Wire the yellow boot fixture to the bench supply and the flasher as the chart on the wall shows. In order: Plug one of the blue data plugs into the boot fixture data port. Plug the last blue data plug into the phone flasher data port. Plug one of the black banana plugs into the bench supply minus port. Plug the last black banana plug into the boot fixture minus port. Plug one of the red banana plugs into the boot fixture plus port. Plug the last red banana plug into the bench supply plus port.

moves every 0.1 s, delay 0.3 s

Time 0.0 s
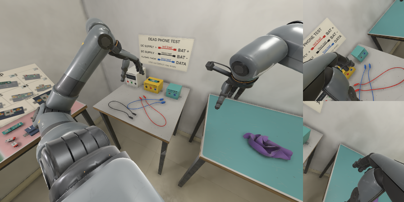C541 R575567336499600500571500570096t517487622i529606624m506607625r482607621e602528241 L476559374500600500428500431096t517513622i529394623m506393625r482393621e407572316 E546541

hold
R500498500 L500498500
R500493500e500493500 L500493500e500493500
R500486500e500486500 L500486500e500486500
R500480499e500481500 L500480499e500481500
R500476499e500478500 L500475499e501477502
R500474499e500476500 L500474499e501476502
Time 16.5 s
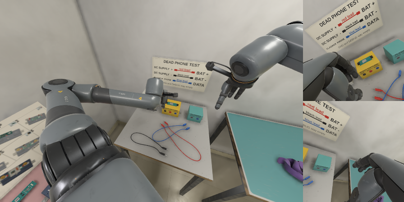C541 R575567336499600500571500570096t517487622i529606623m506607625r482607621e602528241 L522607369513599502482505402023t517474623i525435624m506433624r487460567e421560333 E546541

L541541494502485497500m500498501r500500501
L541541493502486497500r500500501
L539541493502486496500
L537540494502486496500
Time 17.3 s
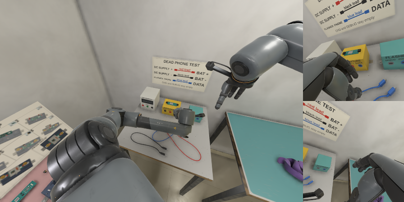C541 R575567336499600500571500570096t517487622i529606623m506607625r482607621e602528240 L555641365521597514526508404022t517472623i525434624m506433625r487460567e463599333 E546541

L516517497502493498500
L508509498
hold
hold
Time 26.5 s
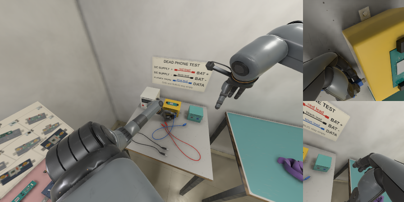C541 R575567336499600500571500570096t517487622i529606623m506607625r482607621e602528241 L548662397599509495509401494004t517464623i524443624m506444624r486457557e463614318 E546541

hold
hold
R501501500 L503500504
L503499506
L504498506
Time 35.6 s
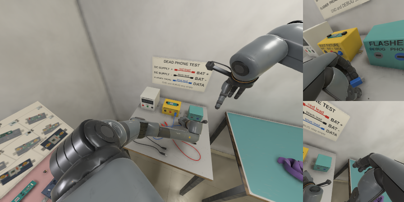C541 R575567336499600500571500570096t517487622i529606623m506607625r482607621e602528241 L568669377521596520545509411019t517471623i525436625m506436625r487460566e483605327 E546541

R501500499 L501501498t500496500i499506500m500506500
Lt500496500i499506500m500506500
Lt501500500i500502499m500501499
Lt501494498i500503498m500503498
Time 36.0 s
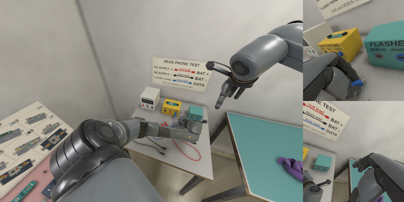C541 R575567336499600500571500570096t517487622i529606623m506607625r482607621e602528240 L568669378521596521545509411008t517466624i524442625m506441625r487460566e483605327 E546541

Lt501488496i500506497m500505497r500500497
L500499500t501484494i499508497m500507497
L500495500r500500497
L500491500t501488496i499507498m500506498r500500497
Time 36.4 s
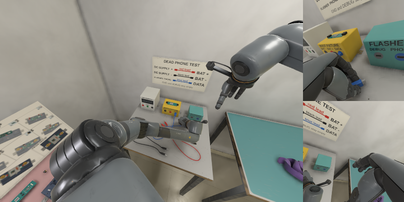C541 R576567336499600500571500570096t517487622i529606623m506607625r482607621e602528240 L568669377521596520545509411006t517466623i524443625m506443624r487459566e483605326 E546541

R499499500 L499490500t501491497i499506498m500505498r500500497
L499489500r500500497
L500489500r500500497
L500493500
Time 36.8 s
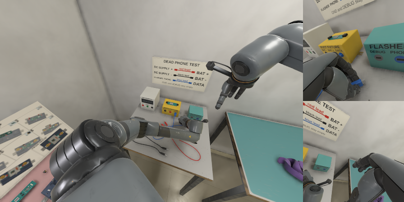C541 R575567336499600500571500570096t517487622i529606623m506607625r482607621e602528240 L568667377521596520545509411005t517465623i524443625m506443625r487459562e483604327 E546541

Lt502490497r500499498
hold
hold
R500500500 L498490489496497499500t502482494i499509496m500507496r500499499
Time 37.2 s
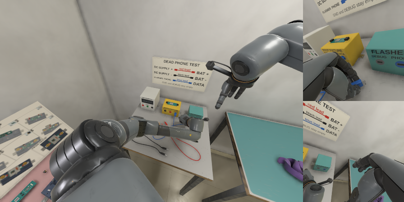C541 R575567336499600500571500570096t517487622i529606623m506607625r482607621e602528240 L568663377521596520545509411006t516466623i524444625m506443624r487459559e482604328 E546541

L496479477491494497500t503473489i499514494m500512494
L497476473485491495500t504471487i499515493m500513493
L500478474480488493500t505468484i499517492m500515492e500502497
L505485481478487491500t505465482i498519491m500517491e505502496
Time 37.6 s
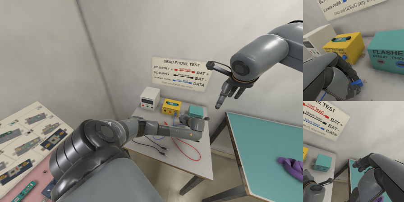C541 R575567336499600500571500570096t517487622i529606623m506607625r482607621e602528240 L567659372522596515549502413005t517465623i524444624m506443624r487458557e480604327 E546541

L508493490477485489500t506464481i498520491m500518490e507504494
L509500496477485487500t505467483i498519491m500516491r500499499e507505493
L510502499478485485500t504473488i499516493m500513493e504505492
L511503499480485483500e501507491
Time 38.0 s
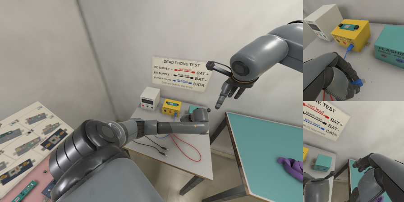C541 R575567336499600500571500570096t517487622i529606623m506607625r482607621e602528241 L568652364533594493561474425004t516464623i524444624m506443624r487458557e480605326 E546541

L511504498482485482500t505469485i499518492m500515492e498509490
L510505498483485480500t506466483i498520491m500517491
L510505498484485479500t505472487i499517493m500514493
L510505498486485478500t504473488i499516493
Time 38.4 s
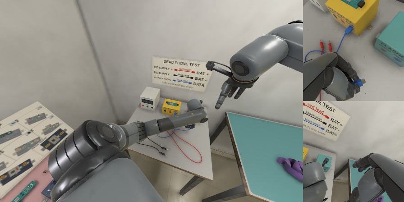C541 R575567336499600500571500570096t517487622i529606623m506607625r482607621e602528240 L575653362561575475563434459004t516464623i524444624m506443624r486457556e482609322 E546541

L511506498488485477500
L511507500490485478500
L511507503493486479500
L511510510495489482500t505469485i499518492m500515492
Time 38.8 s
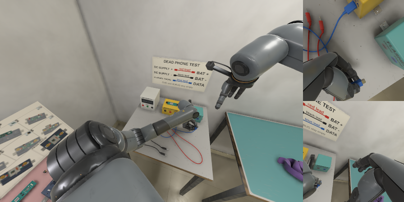C541 R575567336499600500571500570096t517487622i529606623m506607625r482607621e602528240 L581654362587544478543410489004t516464623i524444625m506443624r486457556e478616313 E546541

L510512516496491486500t506466483i498520491m500517491
L508512519498493490500t506464481i498521490m500518490
L506510517499496493500
L504505510500498497500
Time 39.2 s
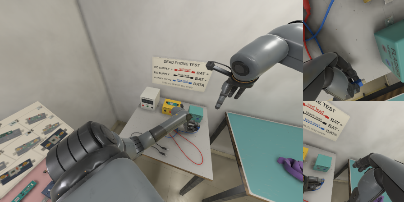C541 R575567336499600500571500570096t517487622i529606623m506607625r482607621e602528241 L585657365598519491519402502004t516464623i524444625m506443624r486457556e478619307 E546541

Lt506467483i498520491m500516491
Lt504473488i499516493m500513493
Lt504475489i499515494m500512494
L500500501
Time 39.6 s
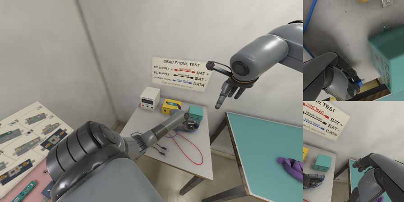C541 R575567336499600500571500570096t517487622i529606623m506607625r482607621e602528240 L588660371599510496511401505004t516464623i524444625m506444624r486457556e481618308 E546541

L501502506502501500500
L502503511503501501500
L502504510502501501500
L502503508502500501500
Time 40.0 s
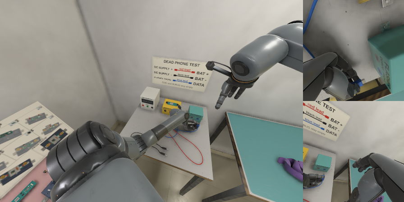C541 R575567336499600500571500570096t517487622i529606623m506607625r482607621e602528241 L588660372599511496511401504004t517464623i524444625m506443624r486457556e482618308 E546541

hold
hold
L500500500
hold
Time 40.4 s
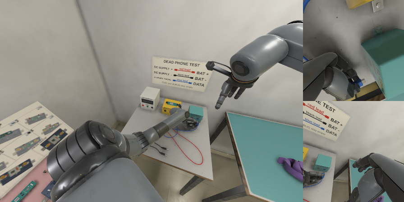C541 R575567336499600500571500570096t517487622i529606623m506607625r482607621e602528240 L589661376599512495512401500004t517464623i524444625m506443624r486457556e484615311 E546541

L501500501
L502501506
L504501511501500499500
L504500510
L503500507
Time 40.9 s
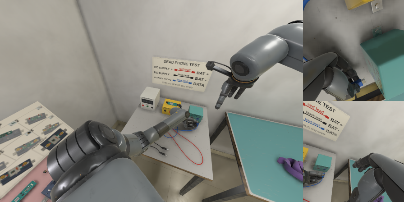C541 R575567336499600500571500570096t517487622i529606623m506607625r482607621e602528240 L589662377599512496512401501004t517464623i524444625m506443624r486457556e485615312 E546541

L501499505
L501499504
L501499503
L501500503
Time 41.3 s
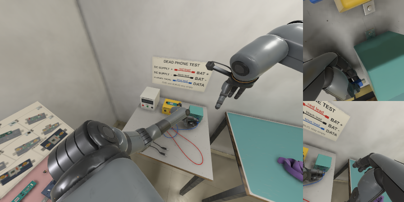C541 R575567336499600500571500570096t517487622i529606623m506607625r482607621e602528240 L590662381599511495511401500004t517464623i524444625m506443624r486457556e488612315 E546541

L501501504
L501500504i499516493
hold
Lt505471487i499518492m500514493
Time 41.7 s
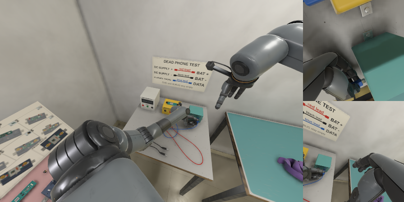C541 R575567336499600500571500570096t517487622i529606623m506607625r482607621e602528240 L591662382599511495511401500004t517464623i524443625m506443624r486457556e489611316 E546541

Lt505468484i498520491m500516492
Lt506464481i498522489m500517490
L501499502
L501498503
L502497506m500517491
L503497508
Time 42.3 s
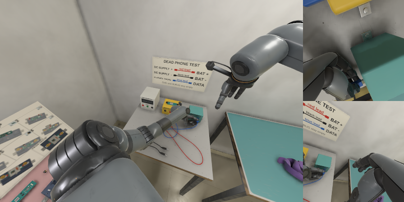C541 R575567336499600500571500570096t517487622i529606623m506607625r482607621e602528241 L591662383599512495512401500004t516464623i524444625m506444624r486457556e489611316 E546541

L503496508
L503495510
L504495510
L503494508
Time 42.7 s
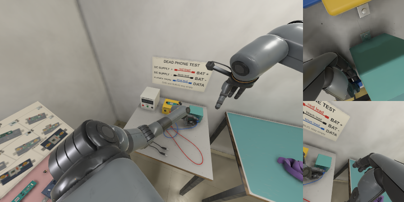C541 R575567336499600500571500570096t517487622i529606623m506607625r482607621e602528241 L591662384599512495512401500003t516464623i524444625m506444624r486457556e491609318 E546541

Li498520491m500518490
hold
hold
L502496506
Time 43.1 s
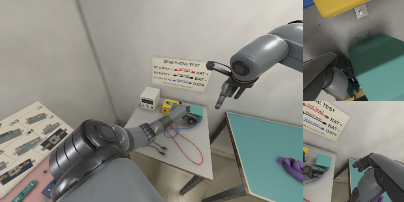C541 R575567336499600500571500570096t517487622i529606623m506607625r482607621e602528241 L592662385599513495513401501003t515463622i524443625m506443624r486457556e492608319 E546541

L502497504
L501499502
L500500500
L500500499
L499500499
